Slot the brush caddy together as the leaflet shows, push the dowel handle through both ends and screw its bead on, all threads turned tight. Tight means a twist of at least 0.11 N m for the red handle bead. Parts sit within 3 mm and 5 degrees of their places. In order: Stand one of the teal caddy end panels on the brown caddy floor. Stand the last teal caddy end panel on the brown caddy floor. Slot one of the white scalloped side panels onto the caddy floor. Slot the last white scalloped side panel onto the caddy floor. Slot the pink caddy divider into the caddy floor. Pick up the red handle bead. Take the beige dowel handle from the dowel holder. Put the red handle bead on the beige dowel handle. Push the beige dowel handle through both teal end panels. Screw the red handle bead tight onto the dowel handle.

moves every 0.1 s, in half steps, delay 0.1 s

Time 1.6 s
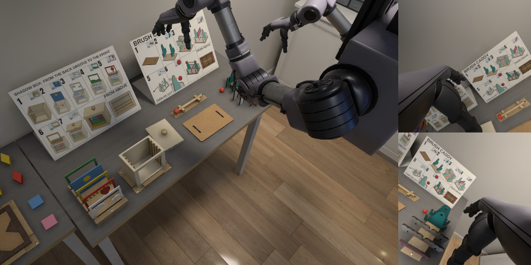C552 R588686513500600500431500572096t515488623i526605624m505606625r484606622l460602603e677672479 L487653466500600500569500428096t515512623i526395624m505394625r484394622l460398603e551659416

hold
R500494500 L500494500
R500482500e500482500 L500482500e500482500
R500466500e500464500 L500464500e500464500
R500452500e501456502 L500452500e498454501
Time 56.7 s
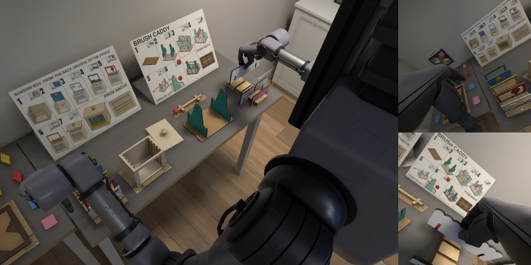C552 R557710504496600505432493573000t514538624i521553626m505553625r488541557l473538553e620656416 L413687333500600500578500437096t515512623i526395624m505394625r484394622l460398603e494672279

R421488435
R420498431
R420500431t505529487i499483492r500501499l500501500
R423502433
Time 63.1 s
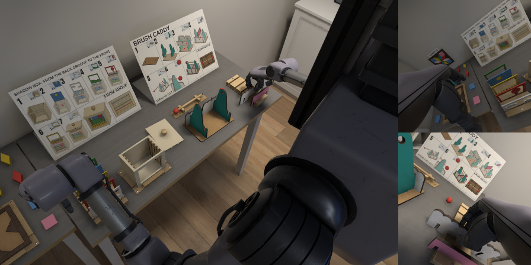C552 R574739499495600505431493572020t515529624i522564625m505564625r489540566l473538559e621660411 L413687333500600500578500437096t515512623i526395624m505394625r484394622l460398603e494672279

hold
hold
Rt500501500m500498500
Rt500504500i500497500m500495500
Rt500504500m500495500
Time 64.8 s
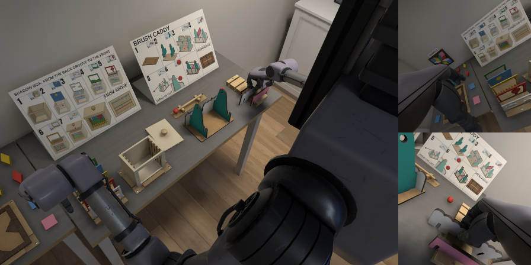C552 R574739499495600505430493571001t515538624i521554625m505554625r489540565l473538558e621660411 L413687333500600500578500437096t515512623i526395624m505394625r484394622l460398603e494672279

R501478502r500500497l500500498
R500458500r500500497l500500498
R503438495500502500500t504527488r500500497l500500498
R504422486r500500497l500500498
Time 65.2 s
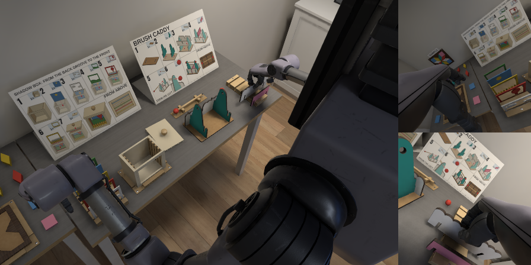C552 R574732498495600505430493571000t515539624i521554625m505554625r489540561l473538555e625659410 L413687333500600500578500437096t515512623i526395624m505394625r484394622l460398603e494672279

R507412475499502498500
R502412464499504498500r500501498l500501498
R481422447
R459440435498502501500
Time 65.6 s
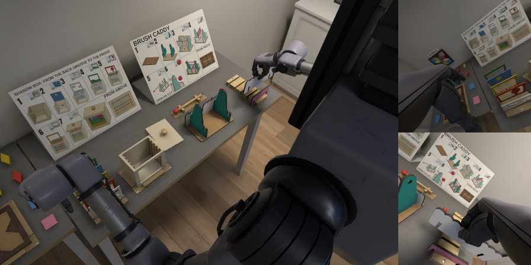C552 R574713492496600506432493573000t515539624i521554625m505554625r488541558l473538553e641649410 L413687333501600500578500437096t515512623i526395624m505394625r484394622l460398603e494672279

R438466428t504526488m500485492r500501498l500501499
R428486429
R422498429
R423500433m500486492r500501500l500501499
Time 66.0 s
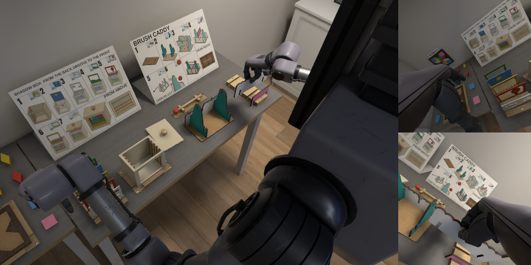C552 R561707476496600505433493574000t515539624i521554625m505553625r488542556l472539552e643652405 L413687333500600500578500437096t515512623i526395624m505394625r484394622l460398603e494672279

R420500431
R420500429
R423500433
R420502431
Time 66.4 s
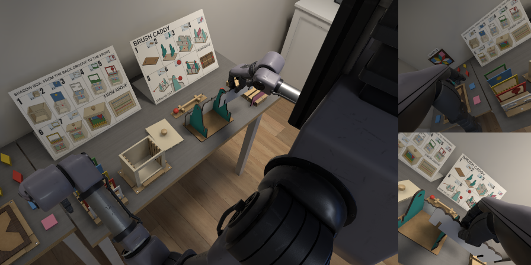C552 R544707461496600505433493574000t515539624i521554625m505553625r488543556l472540551e626669390 L413687333500600500578500437096t515512623i526395624m505394625r484394622l460398603e494672279

R423508433
R433516440
R456538461
R481558483
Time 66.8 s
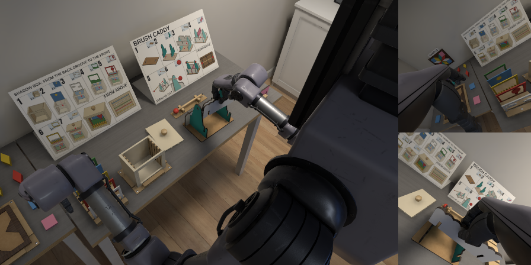C552 R528710447496600505433494574000t515539624i521554625m505553625r488543556l472540551e603678371 L413687333500600500578500437096t515512623i526395624m505394625r484394622l460398603e494672279

R497554497
R499544498
R500524500
hold
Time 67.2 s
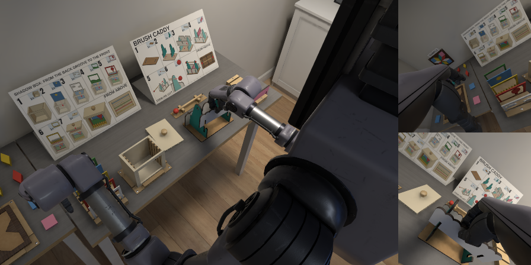C552 R527721446496600505433494574000t515539624i521554625m505553625r488543556l472540551e600678367 L413687333500600500578500437096t515512623i526395624m505394625r484394622l460398603e494672279

hold
hold
R500502500500496500500
R500506500500492500500
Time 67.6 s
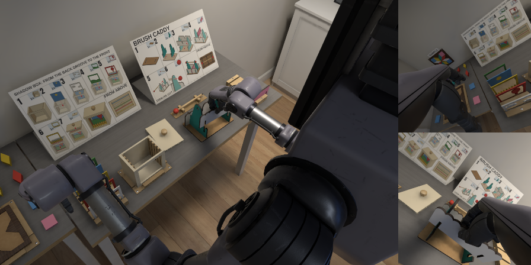C552 R527721446496600505432494573000t515539624i521554625m505553625r488543556l472540551e600678367 L413687333500600500578500437096t515512623i526395624m505394625r484394622l460398603e494672279

R500512500501492498500
R502516499501494498500
R499522498
R500530500
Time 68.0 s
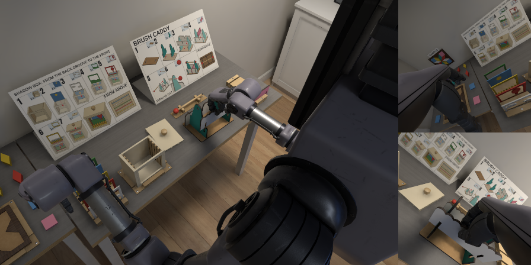C552 R527724446497600505429494570000t515539624i521554625m505553625r488543556l472540551e601678368 L413687333500600500578500437096t515512623i526395624m505394625r484394622l460398603e494672279

R500538500
R500542500
R500542500
R500538500
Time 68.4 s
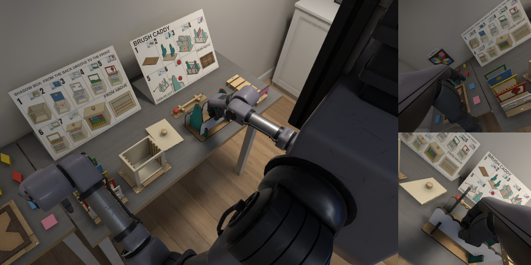C552 R527733446497600505429494570000t515539624i521554625m505553625r488543556l472540551e600678367 L413687333500600500578500437096t515512623i526395624m505394625r484394622l460398603e494672279

R500532500
R500524500i499485493m500485491
R500512500
hold
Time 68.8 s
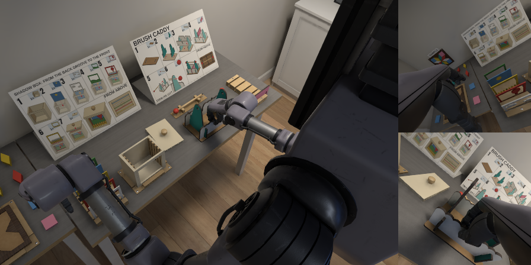C552 R527739446497600505429494570000t515539624i521554625m505553625r488543556l472540551e599678368 L413687333500600500578500437096t515512623i526395624m505394625r484394622l460398603e494672279

hold
Rt501513495i499493497m500492496
R500500500t500499500i500499500m500499500
Ri500501500m500501500
R500498500
Rt500501500i500501500m500501500
R500492500t500500499i500501500m500501500
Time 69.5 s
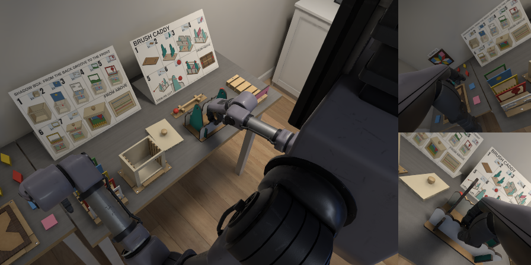C552 R527739446497600505429494570004t515536624i521556625m505555625r488543556l472540551e599678368 L413687333500600500578500437096t515512623i526395624m505394625r484394622l460398603e494672279

R500476500t500496500i500505500m500505500
R500458500t500492500i501508500m500509500r500498505l500499504
R500436500t500493500r500499505l501497505
R500424500t500497500r500499505l501498506
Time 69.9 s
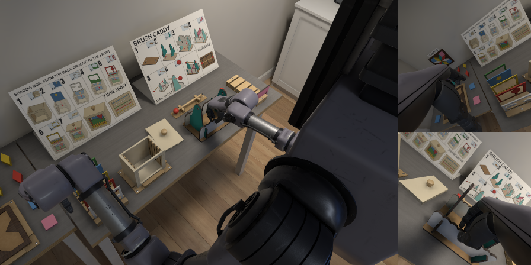C552 R527734446497600505429494570013t515532624i522560625m505560625r488542557l472540552e600678367 L413687333500600500578500437096t515512623i526395624m505394625r484394622l460398603e494672279

R500420500r500499505l500499505
R502420501r500499505
R513424511
R528436525
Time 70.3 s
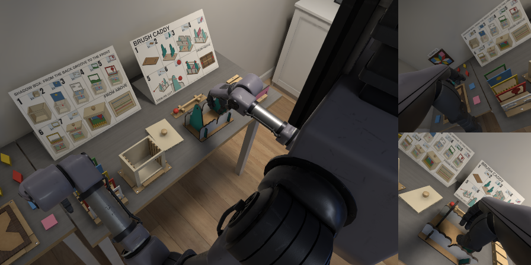C552 R527716446496600506429494570020t515529624i522564625m505564625r489540565l473538559e601678368 L413687333500600500578500437096t515512623i526395624m505394625r484394622l460398603e494672279

R550464544
R571490559
R581500566498502501500
R577502567
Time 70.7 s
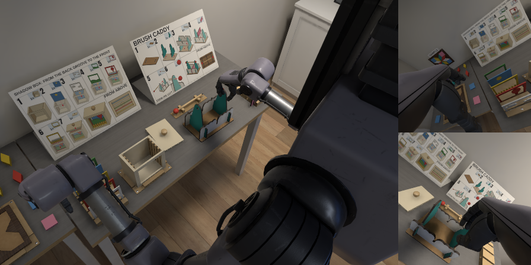C552 R538707455497600505429494570020t515529624i522564625m505564625r489540566l473538559e615674382 L413687333500600500578500437096t515512623i526395624m505394625r484394622l460398603e494672279

R574510564
R576522562
R573534560501502502500
R571544559
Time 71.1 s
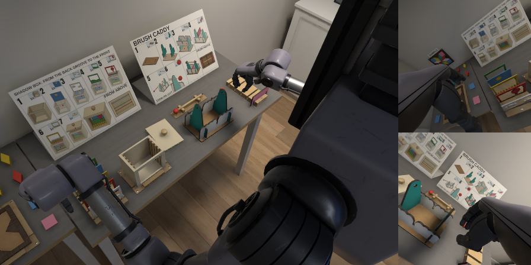C552 R554710470497600504429494570020t515529624i522564625m505564625r489540566l473538559e636661397 L413687333501600500578500437096t515512623i526395624m505394625r484394622l460398603e494672279

R569548559
R569550559
R568548558
R565548554500502500500
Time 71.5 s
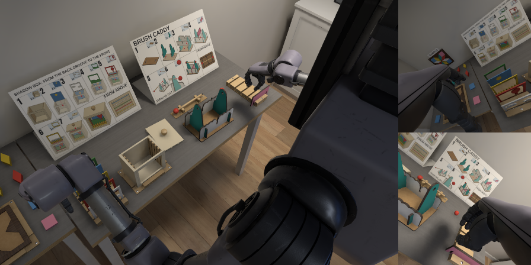C552 R570720483496600504430494571020t515529624i522564625m505564625r489540566l473538559e641654404 L413687333500600500578500437096t515512623i526395624m505394625r484394622l460398603e494672279

R557550548
R546550539
R525546522
R510544507
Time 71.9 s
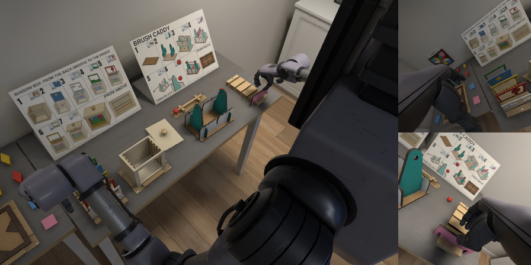C552 R583731494495600504430494571020t515529624i522564625m505564625r489540566l473538559e637653408 L413687333500600500578500437096t515512623i526395624m505394625r484394622l460398603e494672279

R502538501
R500532500
R498518501
hold
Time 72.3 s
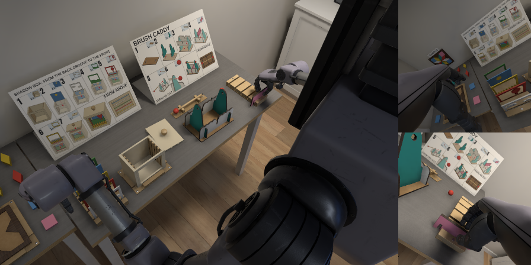C552 R584739495495600504430494571020t515529624i522564625m505564625r489540566l473538559e631657409 L413687333500600500578500437096t515512623i526395624m505394625r484394622l460398603e494672279

hold
hold
Rt500501500i500499500m500498500
Rt500505500i500496500m500495500
Ri500496500m500495500
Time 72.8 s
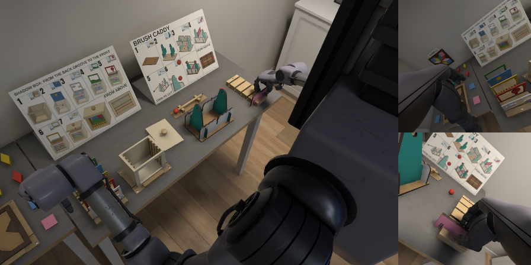C552 R584740495496600504430494571020t515529624i522564625m505564625r489540566l473538559e630658409 L413687333500600500578500437096t515512623i526395624m505394625r484394622l460398603e494672279

Rt500504500i500495500m500495500
Rt500504500i500495500m500495500
Rt500504500i500495500m500495500
Rt500504500i500495500m500494500
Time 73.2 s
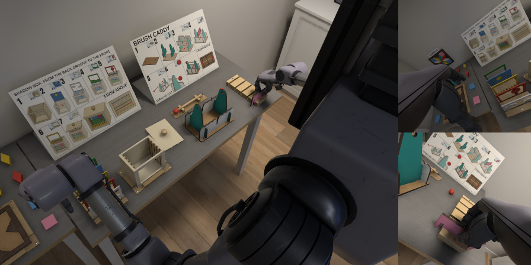C552 R584740495496600504430494571008t515535624i521558625m505557626r489540566l473538559e630658408 L413687333500600500578500437096t515512623i526395624m505394625r484394622l460398603e494672279

Rt500502500i500495500m500497500
Ri500499500m500498499
Rt501513495i500495497m500494496r500500499l500500499
Rt503524490i499490495m500489494r500500497l500500497
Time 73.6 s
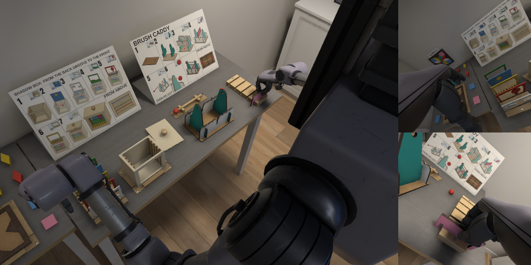C552 R584740495496600504430494571003t515536625i521554626m505554626r489540566l473538559e630658409 L413687333500600500578500437096t515512623i526395624m505394625r484394622l460398603e494672279

Rt504530486i499486494m500486492
R500496500t504528487r500500497l500500498
R500478500i499486494r500500497l500500498
R500456500500498500500l500500498
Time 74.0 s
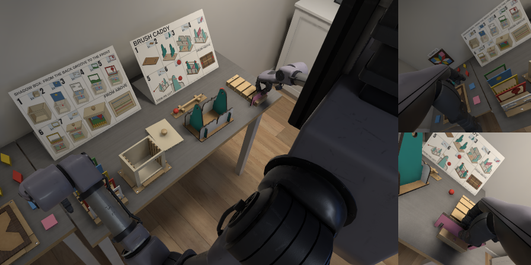C552 R584740495496600504430494571000t515539624i521554625m505554625r489540563l473538556e630657408 L413687333500600500578500437096t515512623i526395624m505394625r484394622l460398603e494672279

R493440496500486500500r500500497l500500498
R483430490500472500500
R470424483500456500500m500486492r500501497l500501498
R463428479498444501500
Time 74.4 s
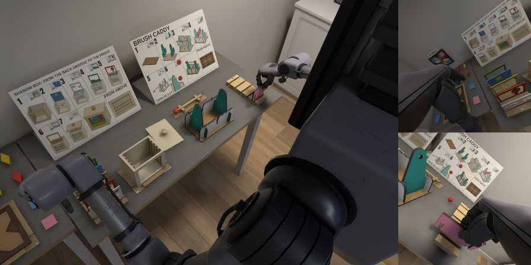C552 R582728494495600504423494564000t515539624i521554625m505554625r489540559l473538554e639650411 L413687333500600500578500437096t515512623i526395624m505394625r484394622l460398603e494672279

R460430478498438501500
R458428477499436502500r500501498l500501499
R458428477499436502500
R455430473498436501500
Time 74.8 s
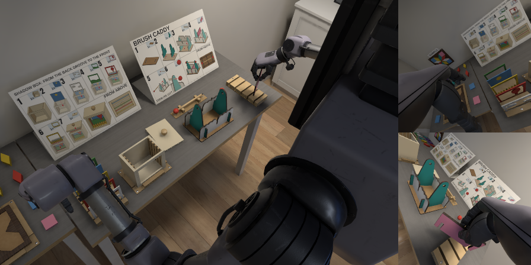C552 R574712489494600502403494525000t515539624i521554625m505554625r488542557l473539552e642639419 L413687333500600500578500437096t515512623i526395624m505394625r484394622l460398603e494672279

R443440466498440501500r500501500l500501499
R426452459498442501500
R416472453498450501500
R409488449498458501500
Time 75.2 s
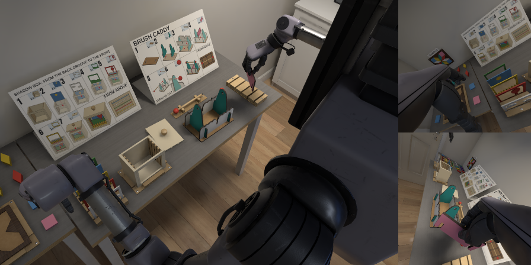C552 R561699481494600499402494479000t515539624i521554625m505554625r488543556l472540551e633640424 L413687333500600500578500437096t515512623i526395624m505394625r484394622l460398603e494672279

R406496446500464500500
R403498444500466500500
R405500444500466500500
R406502446500468500500
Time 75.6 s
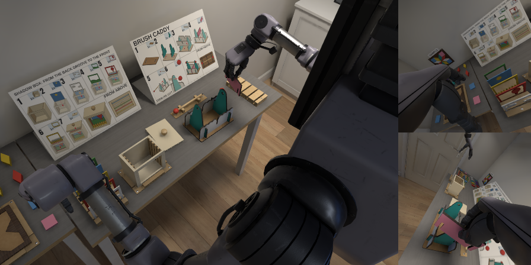C552 R541698469494600497412494452000t515539624i521554625m505554625r488543556l472540551e613653422 L413687333500600500578500437096t515512623i526395624m505394625r484394622l460398603e494672279

R421516456500472500500
R435534462498476501500
R462552477
R488564493500496500500
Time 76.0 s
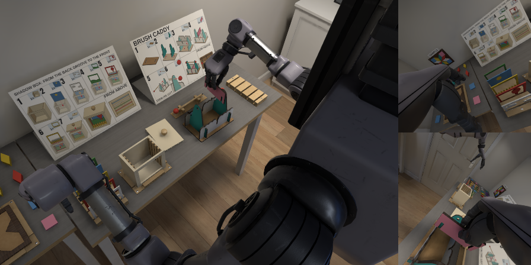C552 R523702459495600496425493434000t515539624i521554625m505554625r488543556l472540551e591660416 L413687333500600500578500437096t515512623i526395624m505394625r484394622l460398603e494672279

R500570500
R500568500
R500558500
R502544499
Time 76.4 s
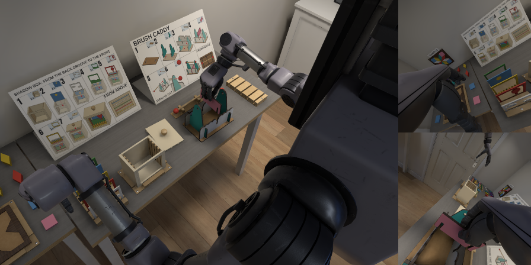C552 R522717458495600495427493433000t515539624i521554625m505554625r488543556l472540551e585661414 L413687333500600500578500437096t515512623i526395624m505394625r484394622l460398603e494672279

R500522500
hold
R501500502
hold
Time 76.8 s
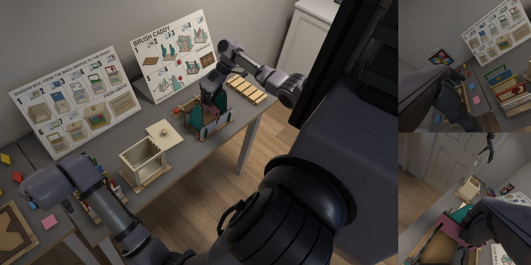C552 R522722458495600495426493433000t515539624i521554625m505554625r488543556l472540551e583661413 L413687333500600500578500437096t515512623i526395624m505394625r484394622l460398603e494672279

hold
R500504500499498498500
R500510500498494499500
R500514500498494501500
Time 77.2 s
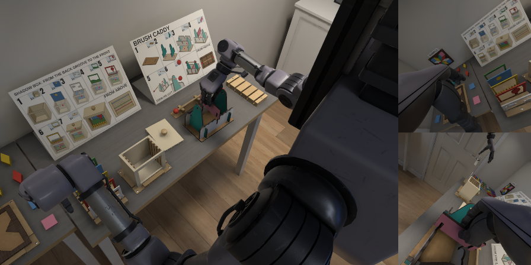C552 R522723458495600495427493432000t515539624i521554625m505554625r488543556l472540551e582660413 L413687333500600500578500437096t515512623i526395624m505394625r484394622l460398603e494672279

R502520501498496501500
R500528500
R500534500
R499536498
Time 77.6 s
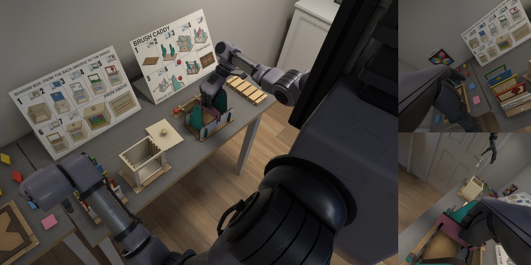C552 R522728458495600493429492430000t515539624i521554625m505554625r488543556l472540551e578658415 L413687333500600500578500437096t515512623i526395624m505394625r484394622l460398603e494672279

R500538500
R499538502
R499536502
R498528501
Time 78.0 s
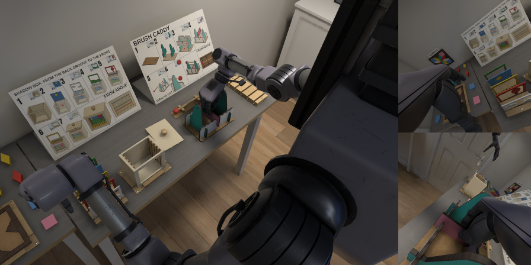C552 R522736458495600493429492430000t515539624i521554625m505554625r488543556l472540551e572654417 L413687333500600500578500437096t515512623i526395624m505394625r484394622l460398603e494672279

R500516500e461456524
R502506499e479474512
hold
hold
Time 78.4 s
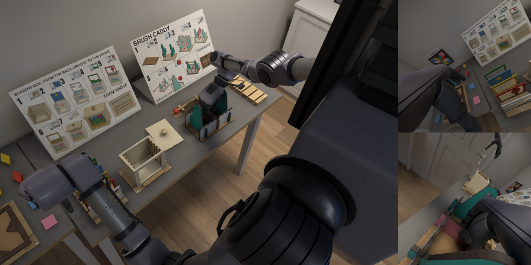C552 R522740458495600493429492430000t515539624i521554625m505553625r488543556l472540551e564646422 L413687333500600500578500437096t515512623i526395624m505394625r484394622l460398603e494672279

hold
Rt502514495i499492497m500493497e510514493
R500498500t500499500i500499500m500499500e521526486
Ri500501500m500501500
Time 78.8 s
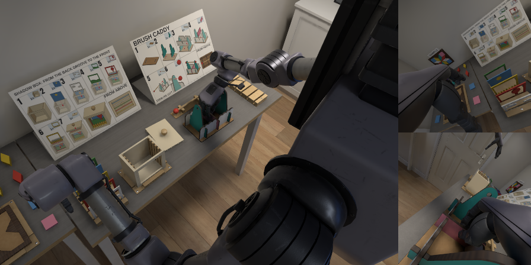C552 R522740458495600494429492430000t515539624i521554625m505554625r488543556l472540551e565647421 L413687333500600500578500437096t515512623i526395624m505394625r484394622l460398603e494672279

R500498500
R500496500t500501500i500501500m500501500
R500494500t500500499i500501500m500501500
R500480500t500496499i501505499m500505499
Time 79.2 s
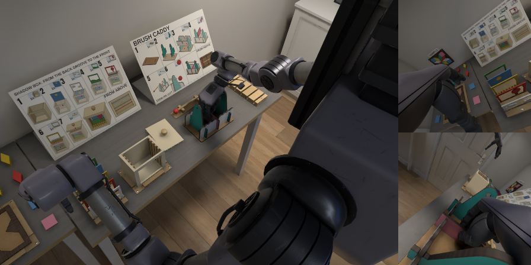C552 R522740458495600494429492430004t515536624i521556625m505555626r488543556l472540551e567650419 L413687333500600500578500437096t515512623i526395624m505394625r484394622l460398603e494672279

R498460501t500491500i501509500m500509500r500498504l500499504
R501444498t500488500i501511500m500512500r500497506l501497505
R501428498i501509500m500510500r500497507l501498506
R500416500t500495501r500499506l500499504
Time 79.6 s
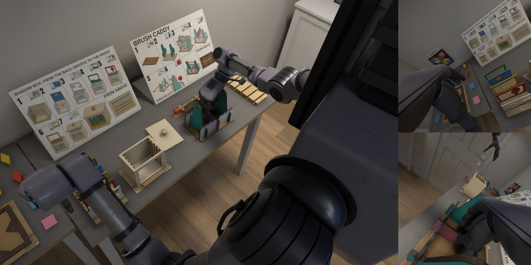C552 R522732458496600494429492430021t515528624i522565625m505564625r488541560l473539554e576657415 L413687333500600500578500437096t515512623i526395624m505394625r484394622l460398603e494672279

R500418500l500500503
R500420500l500500502
R500426500
R500440500
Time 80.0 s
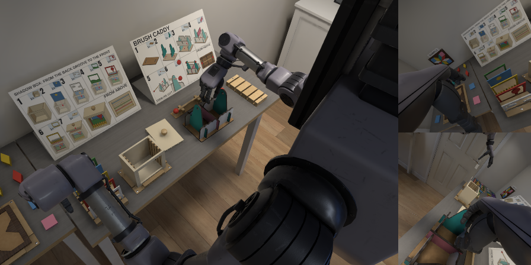C552 R522714458495600494429493430032t515523625i523570625m505570625r489540565l473538559e585660414 L413687333500600500578500437096t515512623i526395624m505394625r484394622l460398603e494672279

R500460500
R500482500
R500494500
hold
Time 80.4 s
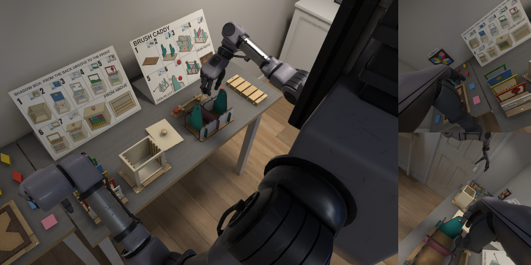C552 R522704457495600494429492430032t515523625i523570625m505570625r489540565l473538559e587659416 L413687333500600500578500437096t515512623i526395624m505394625r484394622l460398603e494672279

hold
hold
B502495499
B506485496
B511474494
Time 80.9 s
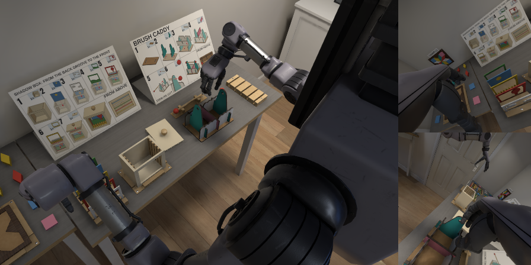C552 R523704458495600493429492430032t515523625i523570625m505570625r489540565l473538559e588659417 L413687334500600500578500437096t515512623i526395624m505394625r484394622l460398603e494672280

B515465492
B519457490
R501498504 B521451488
B523445487
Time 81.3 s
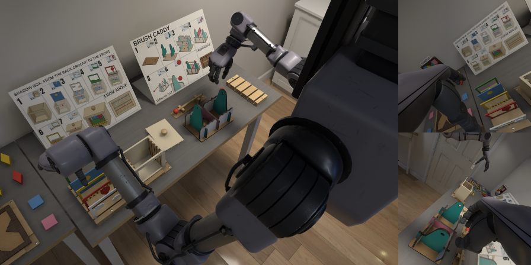C552 R532704477495600494427492432032t515523625i523570625m505570625r489540565l473538559e594659431 L419687356500600500576500435096t515512623i526395624m505394625r484394622l460398603e498672297

B524442486
B525439486
B525440486
B523444487
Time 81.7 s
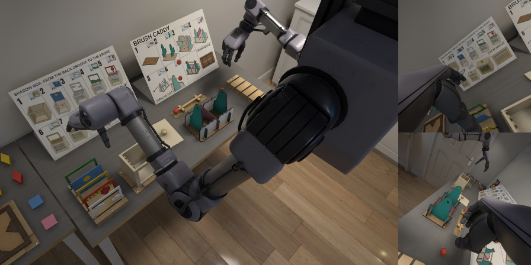C552 R547704507495600494424492435032t515523625i523570625m505570625r489540565l473538559e607659457 L429687391500600500573500432096t515512623i526395624m505394625r484394622l460398603e505672327

B522448488
B520454489
B517461490
B512470493
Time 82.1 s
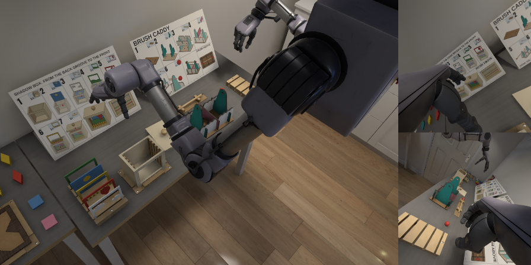C552 R561704531495600494422492438032t515523625i523570625m505570625r489540565l473538559e620659480 L439687419500600500571500429096t515512623i526395624m505394625r484394622l460398603e513672353

B508479495
B504490497
hold
hold
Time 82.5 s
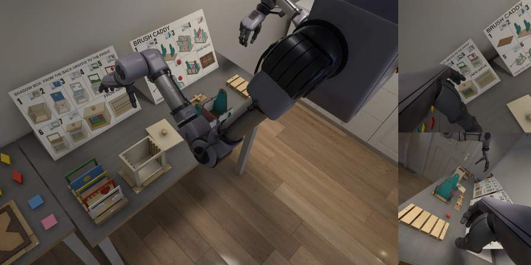C552 R567704539495600494421492439032t515523625i523570625m505570625r489540565l473538559e626659489 L443687429500600500570500428096t515512623i526395624m505394625r484394622l460398603e517672365

hold
hold
hold
R498502499
R490510488500504500500t500497499i500504500m500503500
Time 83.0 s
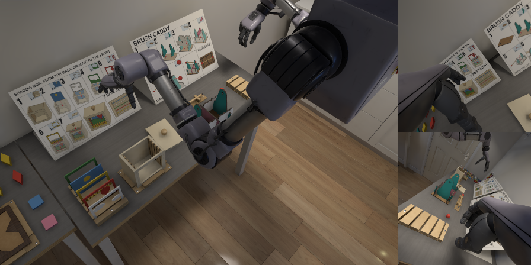C552 R566704538495600494421492439032t515523625i523570625m505570625r489540565l473538559e625659489 L443687428500600500570500428096t515512623i526395624m505394625r484394622l460398603e516672364

R478520475501510498500
R466532460501516498500m500503500
R455540450501518498500
R451548443503520497500
